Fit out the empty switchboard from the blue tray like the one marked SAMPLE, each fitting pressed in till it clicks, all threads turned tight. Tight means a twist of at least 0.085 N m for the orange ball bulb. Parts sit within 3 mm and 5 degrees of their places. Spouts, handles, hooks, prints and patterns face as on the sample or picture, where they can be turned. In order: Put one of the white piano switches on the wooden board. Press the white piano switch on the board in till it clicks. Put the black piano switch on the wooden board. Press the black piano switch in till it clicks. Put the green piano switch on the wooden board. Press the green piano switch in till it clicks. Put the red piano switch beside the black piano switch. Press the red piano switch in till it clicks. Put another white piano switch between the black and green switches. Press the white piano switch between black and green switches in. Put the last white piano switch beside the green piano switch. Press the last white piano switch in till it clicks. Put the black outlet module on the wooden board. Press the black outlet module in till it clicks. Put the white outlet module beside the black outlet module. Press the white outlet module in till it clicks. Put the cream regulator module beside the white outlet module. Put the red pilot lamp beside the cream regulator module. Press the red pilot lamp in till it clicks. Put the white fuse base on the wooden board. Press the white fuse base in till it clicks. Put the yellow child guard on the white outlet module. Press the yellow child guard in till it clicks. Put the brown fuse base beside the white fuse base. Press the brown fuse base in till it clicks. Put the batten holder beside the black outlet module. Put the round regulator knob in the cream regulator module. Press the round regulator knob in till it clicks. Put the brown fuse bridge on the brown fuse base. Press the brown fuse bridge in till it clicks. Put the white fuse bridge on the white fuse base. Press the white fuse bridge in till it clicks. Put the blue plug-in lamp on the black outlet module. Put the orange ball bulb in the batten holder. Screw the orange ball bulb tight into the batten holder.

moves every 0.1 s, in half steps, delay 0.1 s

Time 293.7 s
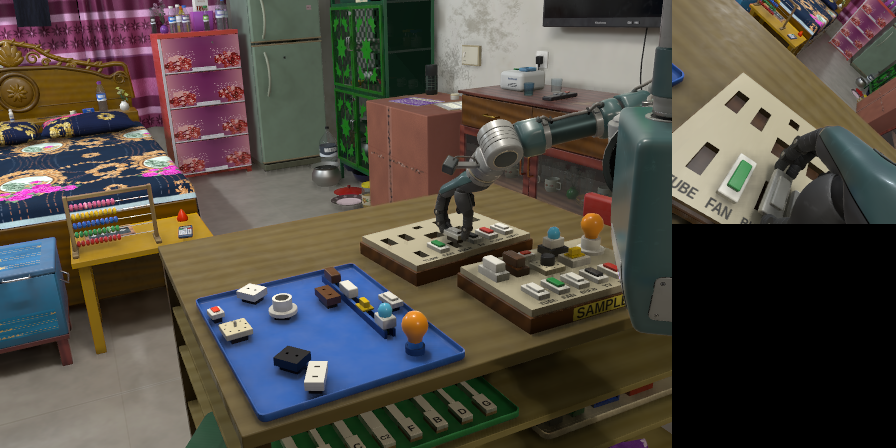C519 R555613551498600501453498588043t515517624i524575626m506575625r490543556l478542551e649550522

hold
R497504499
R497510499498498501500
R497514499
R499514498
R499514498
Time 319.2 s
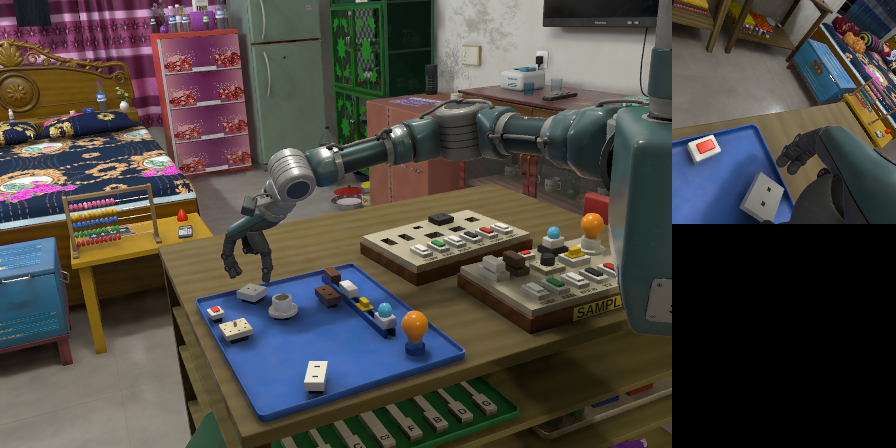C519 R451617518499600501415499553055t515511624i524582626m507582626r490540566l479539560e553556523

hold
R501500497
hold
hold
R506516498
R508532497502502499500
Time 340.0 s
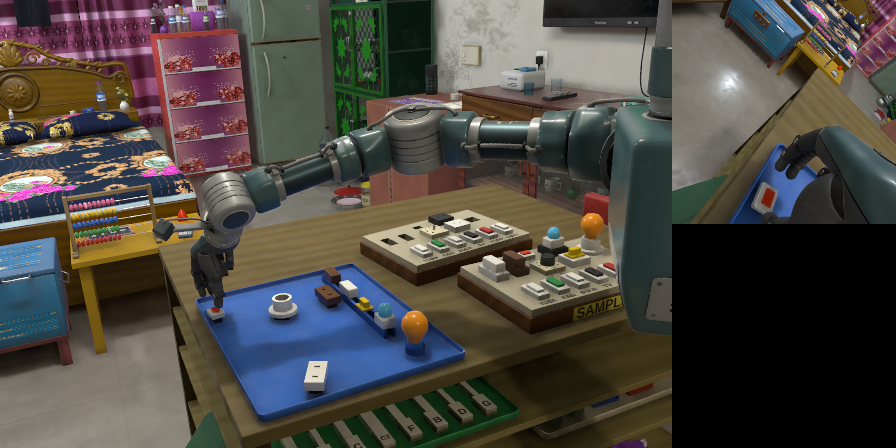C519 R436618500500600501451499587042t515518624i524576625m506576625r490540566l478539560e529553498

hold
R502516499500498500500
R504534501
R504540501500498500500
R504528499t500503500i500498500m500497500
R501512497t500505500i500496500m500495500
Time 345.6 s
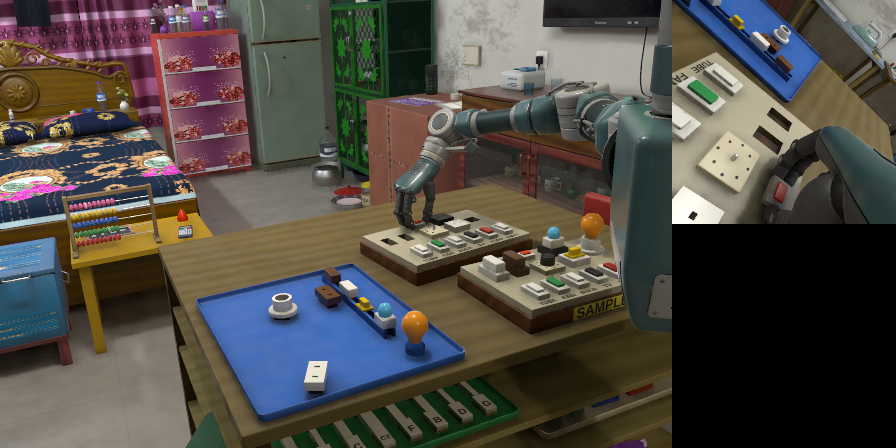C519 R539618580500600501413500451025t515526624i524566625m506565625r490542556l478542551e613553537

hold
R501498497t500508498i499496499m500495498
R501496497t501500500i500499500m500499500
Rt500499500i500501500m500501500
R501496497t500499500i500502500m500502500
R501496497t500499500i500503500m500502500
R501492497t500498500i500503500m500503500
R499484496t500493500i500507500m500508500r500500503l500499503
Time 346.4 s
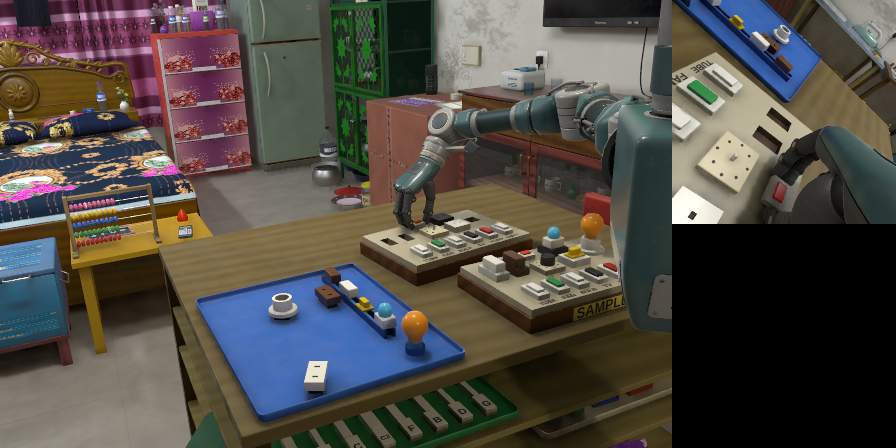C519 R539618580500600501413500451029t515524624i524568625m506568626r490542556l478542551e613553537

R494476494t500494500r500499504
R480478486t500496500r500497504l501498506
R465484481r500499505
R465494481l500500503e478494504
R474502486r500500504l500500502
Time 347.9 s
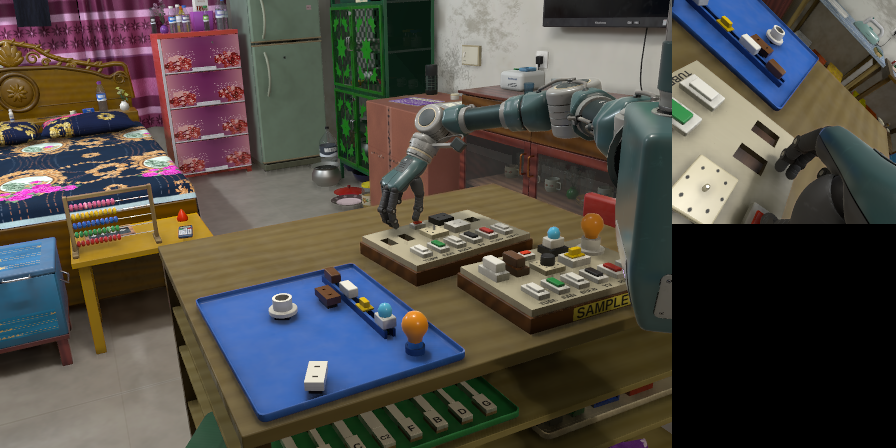C519 R532615578501600503412503452043t516517623i524575625m506576626r490540566l479539559e607553537

R502462493i500499500m500499500
R492446471496504508500t500501500i500498500m500497499
R485448442498510507500t500500499i500499500m500499500
R477468415499512504500
R469482403501512502500t500499500
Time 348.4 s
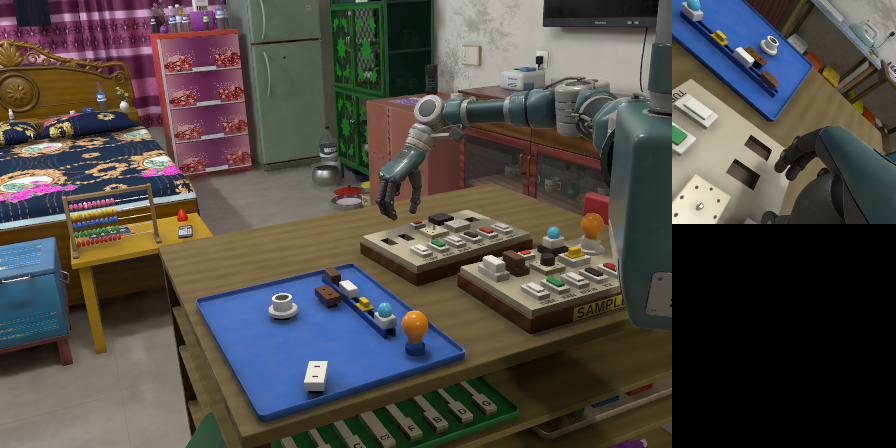C519 R530608573500600501411501454039t515520624i524574625m506574625r490540566l479539560e614551537

R462490395500512500500
R461494393498512501500
R463496392498512501500
R465496391501512502500
R463498392501514502500
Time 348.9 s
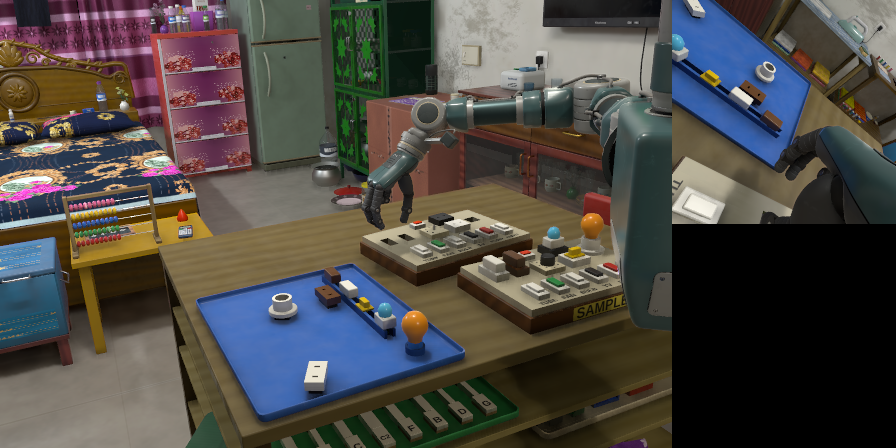C519 R521605548500600501407500463041t515519624i524574625m506575626r490540566l479539560e620551535

R463500392498514501500
R463500392498512501500
R463500392498512501500
R463502392500514500500
R463504392500514500500
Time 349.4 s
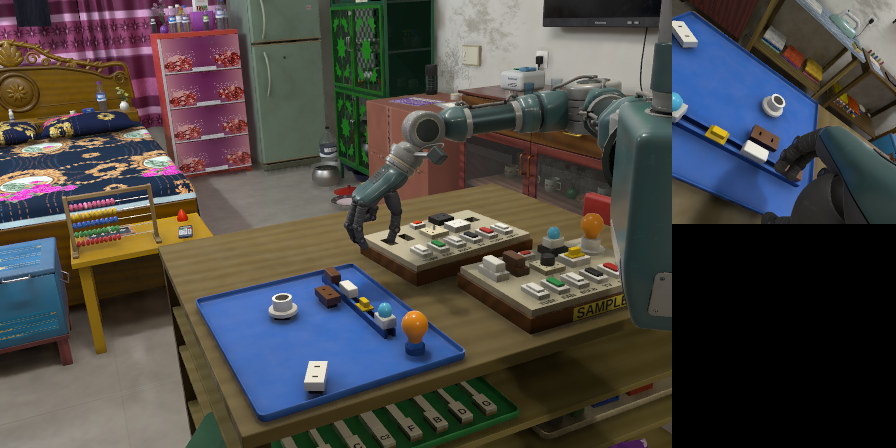C519 R511605521499600501403499474041t515519624i524574625m506575626r490540566l479539560e615551536

R463504392500514500500
R463506392498512501500
R463506392500512500500
R464508394500514500500
R464508394501514502500
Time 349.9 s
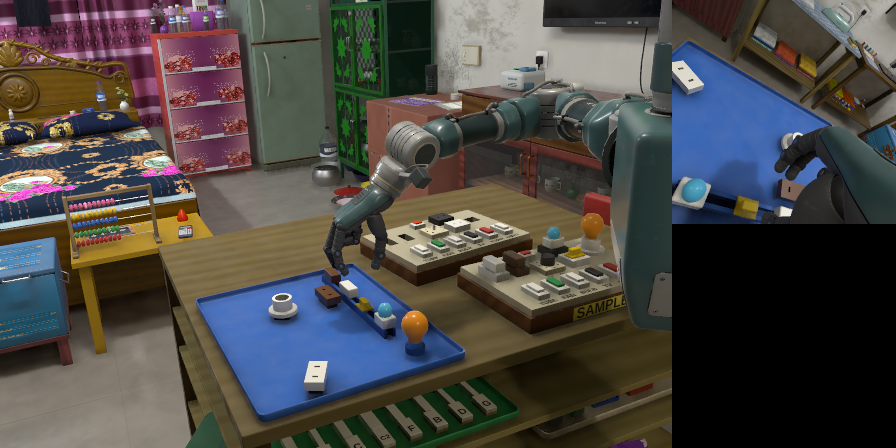C519 R501607495499600501401500485041t515519624i524574625m506575626r490540566l479539560e598553537

R464508394501514502500
R463510392500512500500
R463512392498512501500
R462516395500514500500
R465518398500514500500
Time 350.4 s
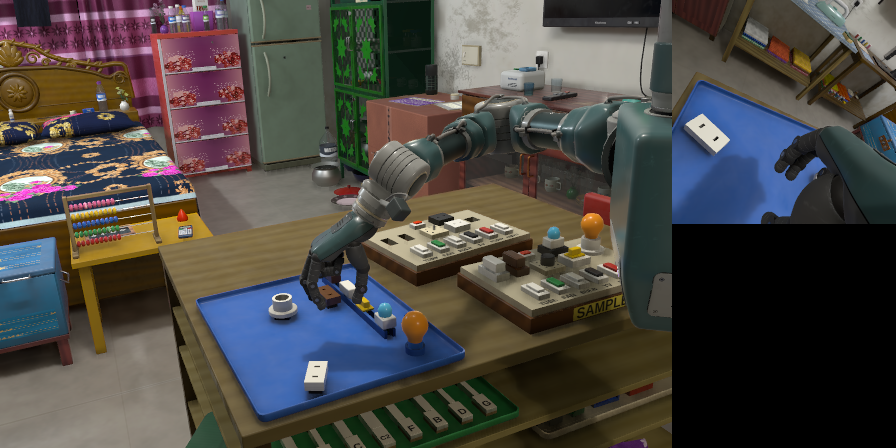C519 R491609468499600501400499496041t515519624i524574625m506575626r490540566l479539560e571558532

R468522405500512500500e389438440
R472524417501512502500e404428441
R478522444501514502500
R489528459498512501500
R496518482500508500500
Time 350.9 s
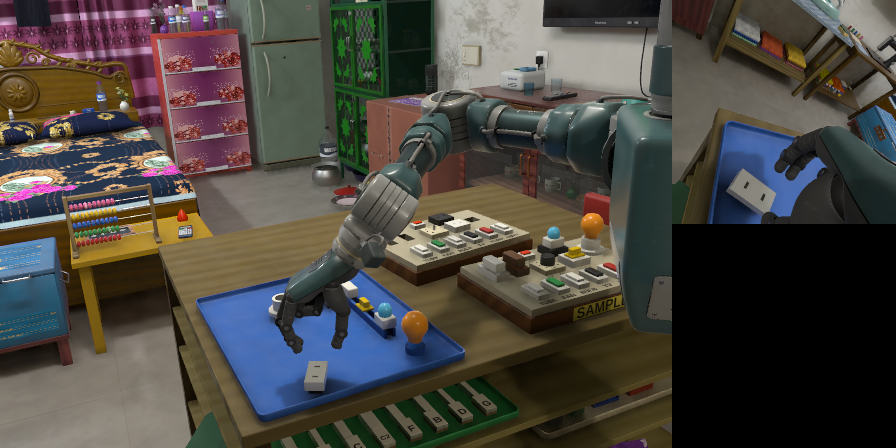C519 R483615446499600501400499507041t515519624i524574625m506575626r490540566l479539560e546552517

R499510492
R501502497
hold
hold
hold
R499520498
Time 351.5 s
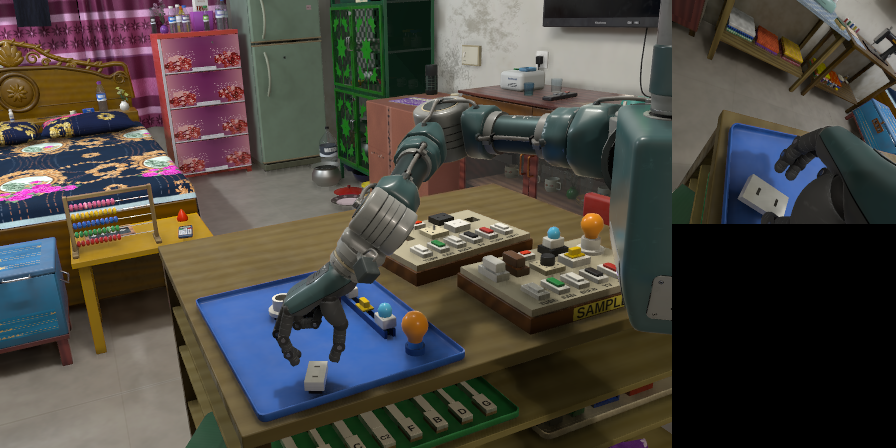C519 R482618444499600501401499511041t515519624i524574625m506575626r490540566l479539560e543554515

R500540500498500501500
R502544499
R502528499t500503500i500497500m500497500
Rt500505500i500495500m500494500
hold
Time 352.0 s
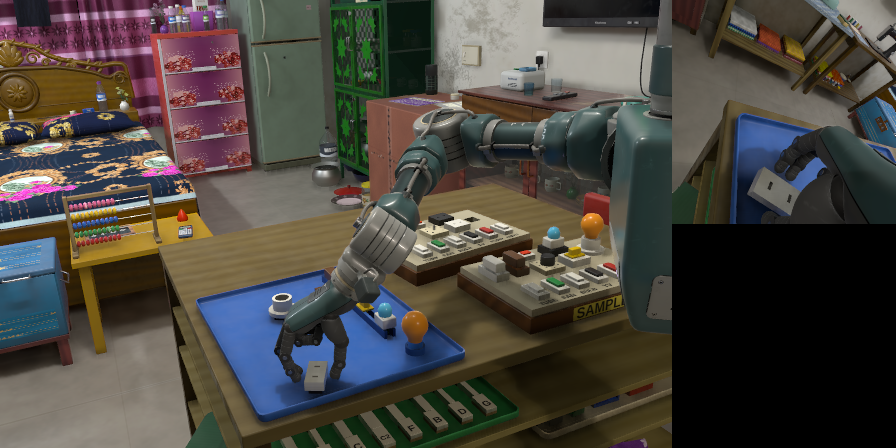C519 R482625445499600500401499511038t515520624i524573625m506573626r490540566l479539560e544559515

Rt500504500i500495500m500494500
Rt500504500i500495500m500494500
R501498497i500495500m500494500
Rt500504500i500495500m500494500
Rt500499500i500495500m500500499
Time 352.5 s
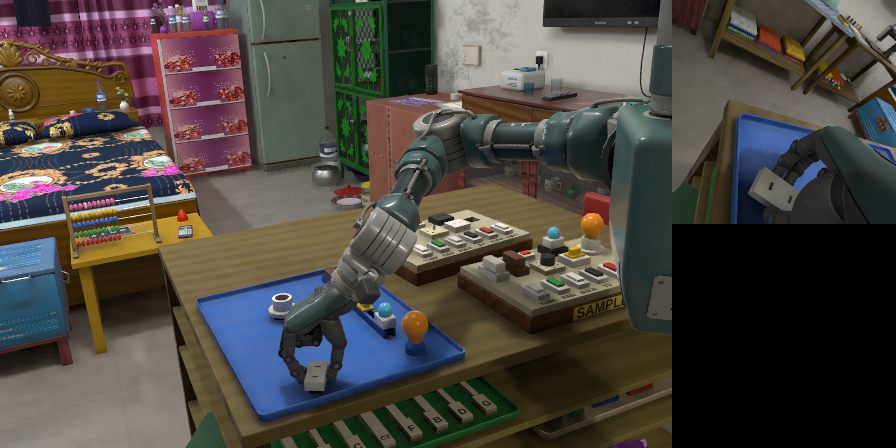C519 R482625445499600500401499511026t515524624i524566626m506565626r490540566l479539560e544559515

Rt500505499i500498499m500497498
Rt501512497i499497498m500495497r500500498l500500498
R502490499t502519495i499495498m500492497r500500497l500500497
R503474503500498500500t501519495i499493498m500492497l501500497e504476505
R508462521500494500500t501517495i499492498m499491497r500500497l501501497e523468523
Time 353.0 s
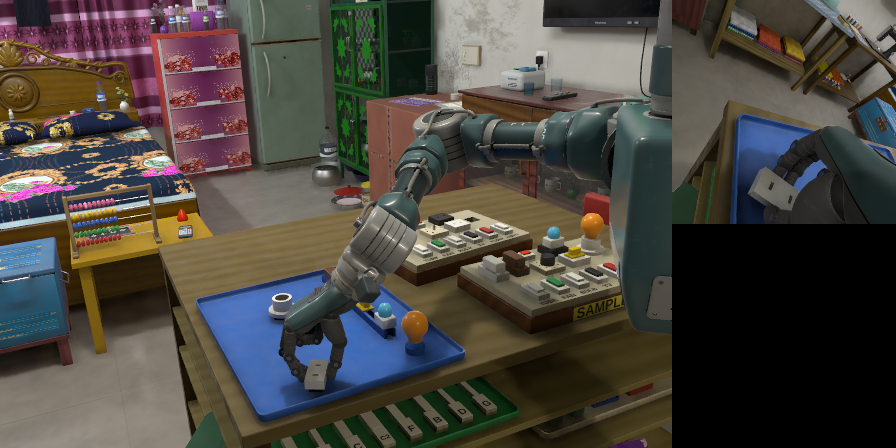C519 R482625445499600500401499511023t515526624i524565625m506564625r490540565l479539558e544559515

R517458547502490499500t501516496r500500497e550470544
R527462573502486499500l500500498e577474559
R533468590500486500500m500491497r500500497l500500498
R534474598500486500500
R534478600500486500500r500500497l500501498
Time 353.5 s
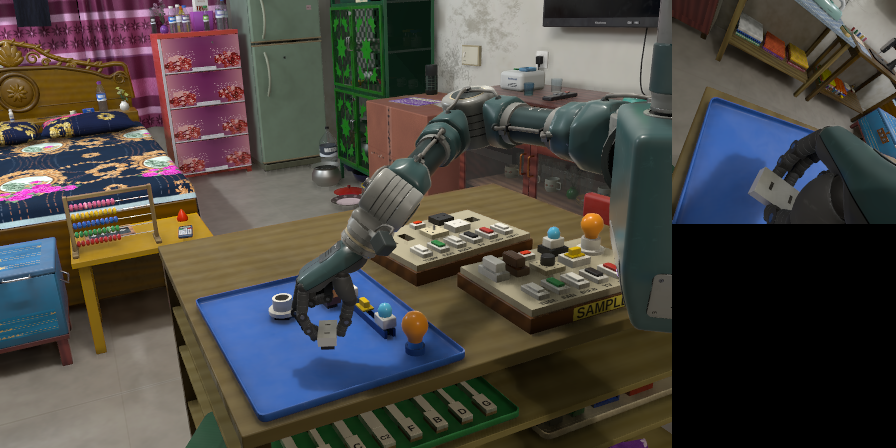C519 R488615461499600501400499501023t515526624i524564625m506564625r490540560l479540554e558551526

R534482600500484500500
R535486602499486498500e612484534
R533486603500486500500r499501498l500501498e607486525
R533488603500486500500e602494518
R535488602500486500500
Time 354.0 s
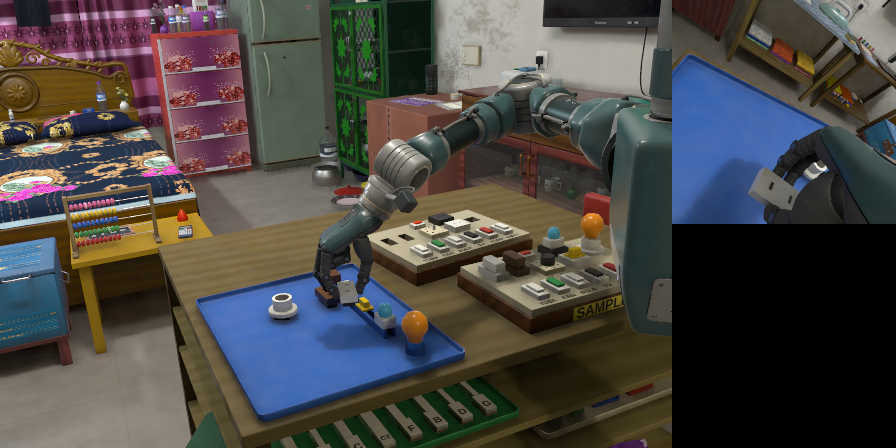C519 R495611484499600500401499489023t515526624i524564625m506564625r490540558l479541552e586548536

R536494604502486499500r500502499
R535492602502486499500
R535492602500484500500
R535494602500484500500
R536496604502486499500
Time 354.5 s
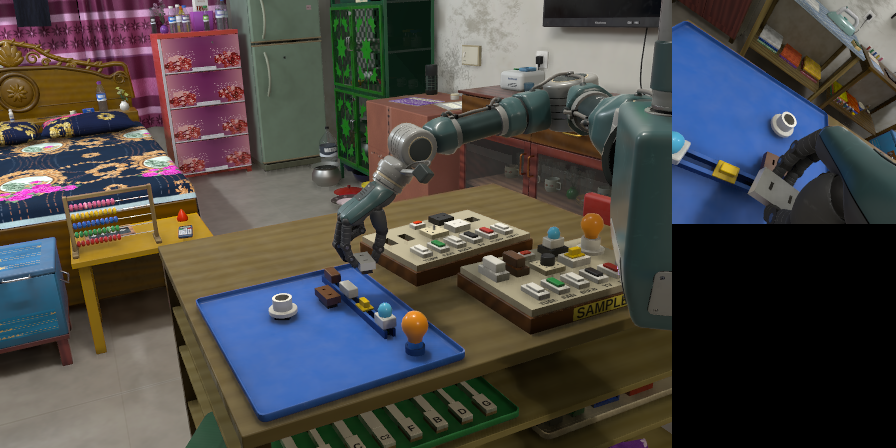C519 R505609514499600500403499476023t515526624i524564625m506564625r490542556l478541551e607549537

R535498602502486499500
R535498602502486499500
R535500602500484500500
R535502602500484500500
R536506598500486500500
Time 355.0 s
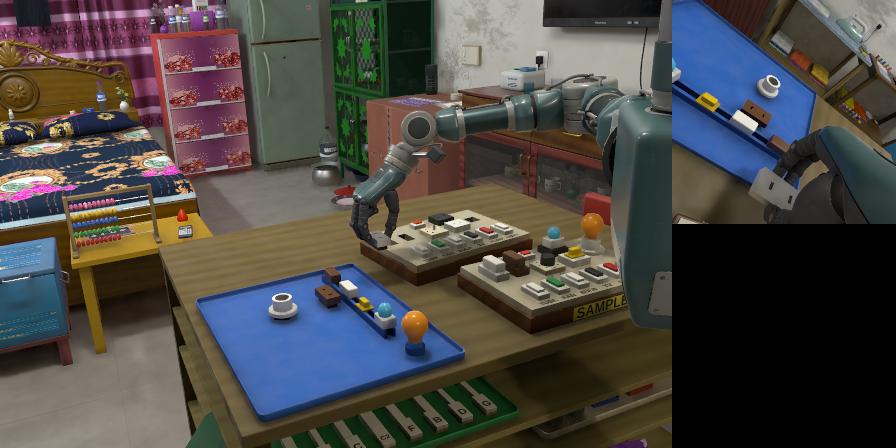C519 R514609540499600500407499464023t515526624i524564625m506564625r490542556l478541551e615550536

R532506588502486499500
R526510571502486499500
R517514551503486501500
R510514528502488499500
R506508511
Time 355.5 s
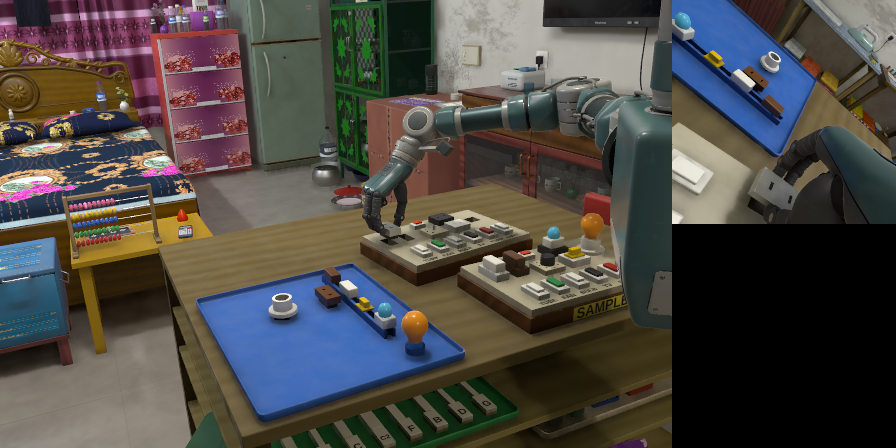C519 R520612560499600500412499453023t515526624i524564625m506564625r490542556l478541551e613551537

R502504499
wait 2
R501498497
hold
R501498497501500502500
R501502497
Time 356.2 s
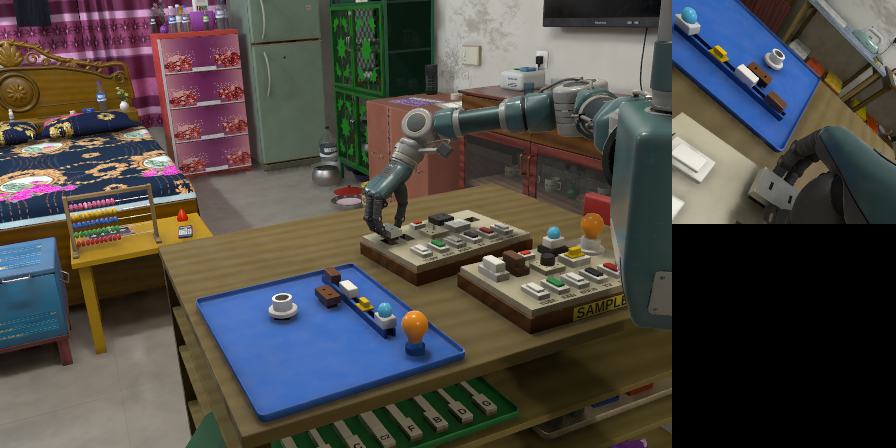C519 R521613560500600500412500452023t515526624i524564625m506564625r490542556l478541551e611552537

R501508497501498502500
R499512498501498502500
R499512498
R501514497
R503514497
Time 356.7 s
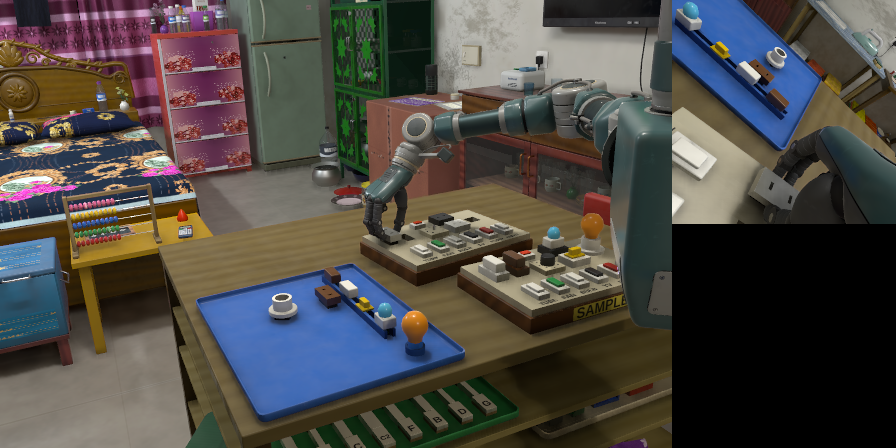C519 R520616561498600501413499451023t515526624i524564625m506564625r490542556l478541551e611552537

hold
R501502497
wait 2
R501496497t500513497i499494499m499494498
Rt500504499i500498499m500498499
R501494497t500499500i500501500m500501500
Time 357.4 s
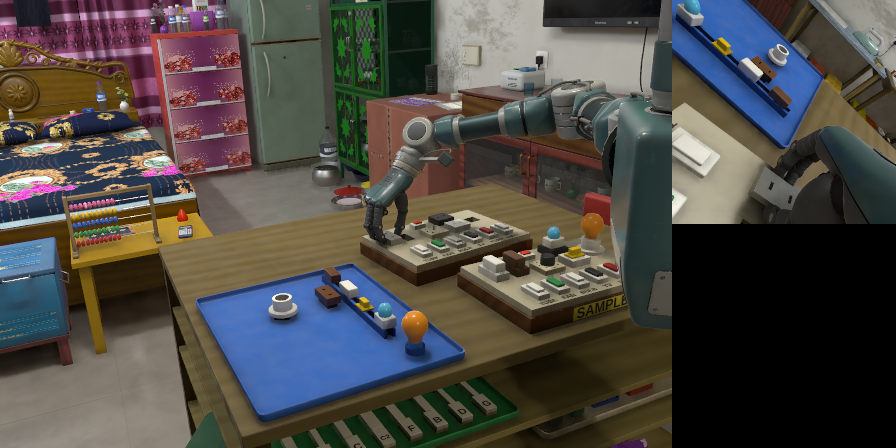C519 R521617560498600501413499451023t515526624i524564625m506564625r490542556l478541551e611553537

Rt500499500i500501500
Rt500498500i500502500m500502500
R501494497t500498500i500503500m500502500
R499482498t500495500i500506500m500507500r500499501l500499501
R496470495t500494500i500507500m500509500r500497503l501498503
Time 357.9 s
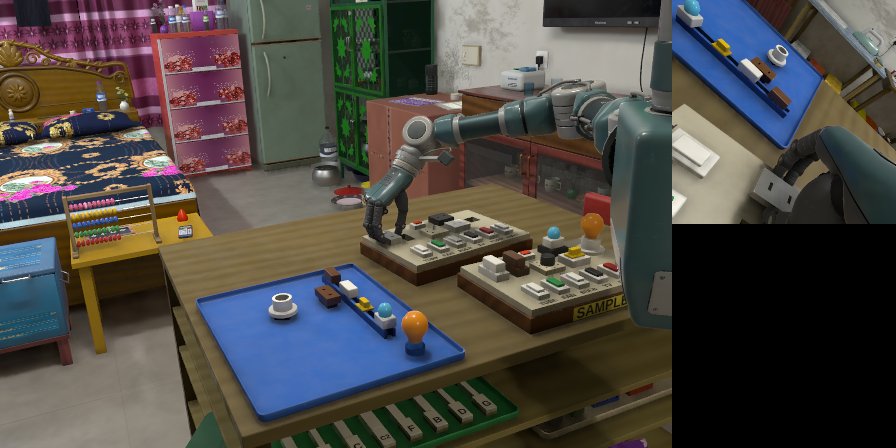C519 R521617561498600501413499451028t515523624i524567625m506566626r490542556l478541551e611552537

R481472490t500496500i500506500r500498506l500498505
R466482483t500499500
R464498483
R474510488r500500502l500501503
R492524495r500500502
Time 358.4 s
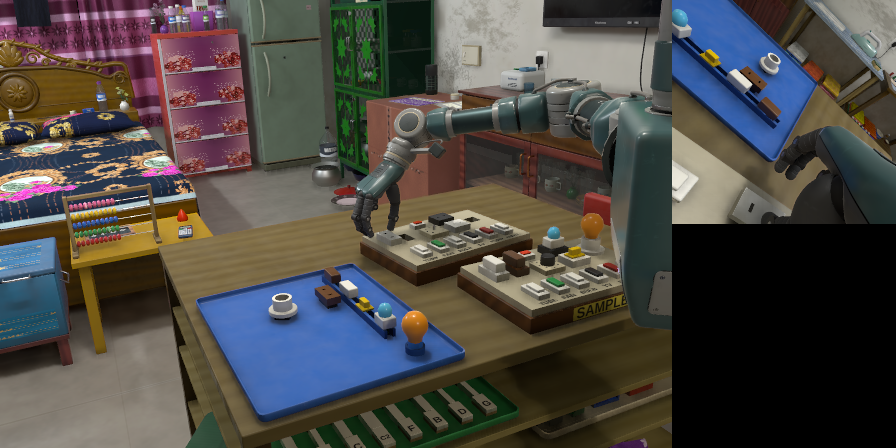C519 R515612558498600501413499451041t515519624i524574625m506575626r490540562l478539556e608552537

R499532498500500500500r500500502
R504540499r500500502l501500501
R504550499r500500502
R506554500r500500502l501500501
Rl500499501
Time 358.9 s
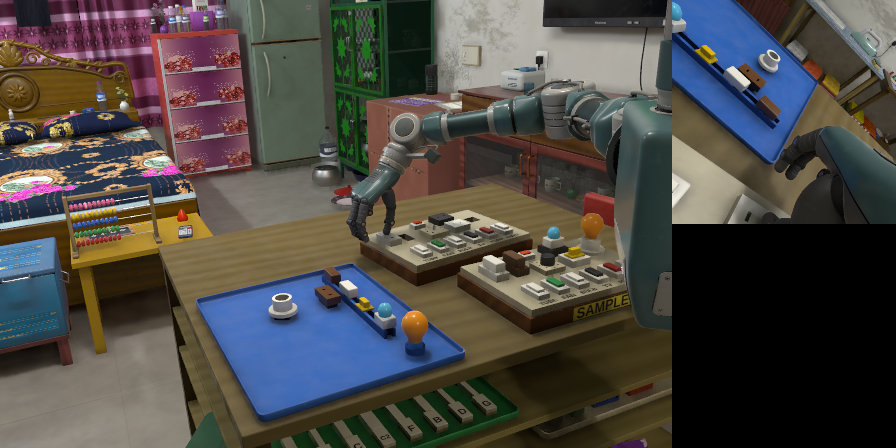C519 R513614558498600502413499451042t515518623i524574625m506575626r490540565l479540558e605553537

Rt500501502
hold
Rt499500503
R505526496
R503482497t498500502
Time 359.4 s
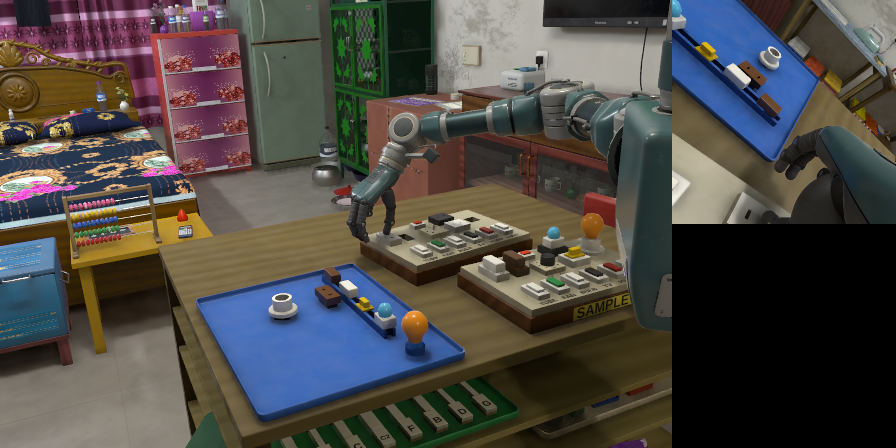C519 R513614558500600503412501452041t516519623i524574625m506575626r490540566l478539559e604553537

R498454484t499502500i500495500m500494499
R494442460498502505500t500507499
R493454428499504503500
R489472406499504503500i500495500m500496500e523488500
R484488393501504502500t500504499i500498500m500498500e519492499
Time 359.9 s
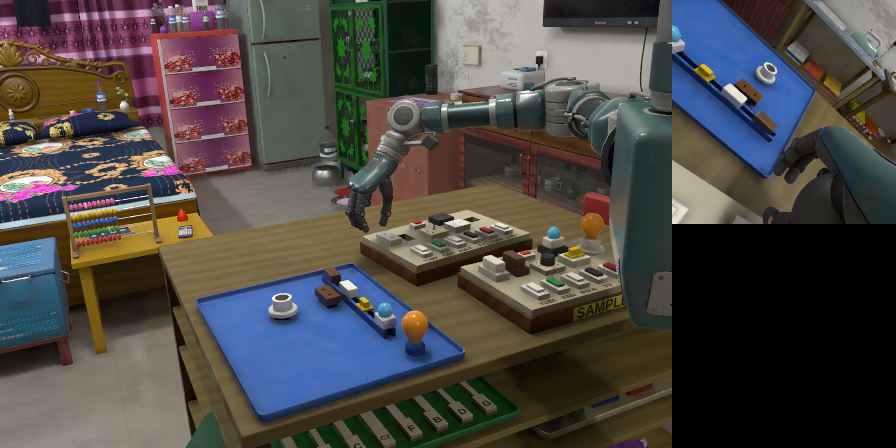C519 R512606552500600501412500452030t515525624i524570625m506570625r490540566l478539559e608551537

R482498387501504502500t501516495i499491498m500492498r500500498l501500498e509496501
R484504387500504500500t500499500i500499500m500500501r500500501l501500500e501500502
R484506387498504501500t501510498i499494499m500495499r500500499l500500499e492500503
R484510387500504500500t499492502i501503501m500502501r500500501l500500501e482500504
R482516387500504500500e474500505
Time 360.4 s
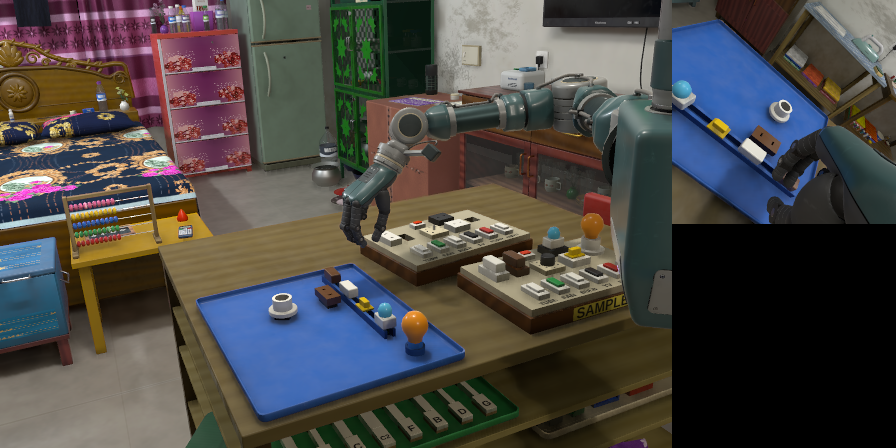C519 R508606524499600501411499455017t516532623i523564625m506565625r490540566l479539559e610550537

R483522394500504500500t499493502e467502502
R485530406498504501500e465504502
R490532427498504501500e468504501
R495534451500506500500
R497528475
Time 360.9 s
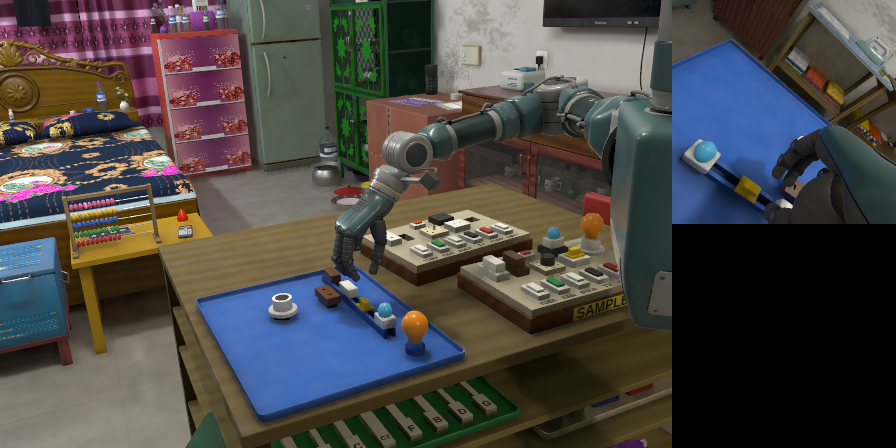C519 R504612500499600501409499458023t515527624i524566625m506566625r490540566l479539559e602551537

R500516489
R501506497
hold
hold
hold
